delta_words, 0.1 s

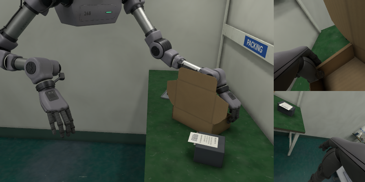R -262 457 747, 0 100 0, 70 0 -72, 96, tips 15 -12 123, 26 105 124, 5 106 125, -16 106 122, -40 102 103. L 455 576 1017, 0 100 0, -64 0 77, 7, tips 15 -34 125, 21 -56 125, 5 -56 126, -11 -40 66, -27 -38 59. Base. Camera 1434, 1 39 92, 100 -2 0

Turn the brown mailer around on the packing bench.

R right 0 L right 3 down 1 away 20 ccw 10 close 7t502480492i499510496m500508495r500500497l500500498
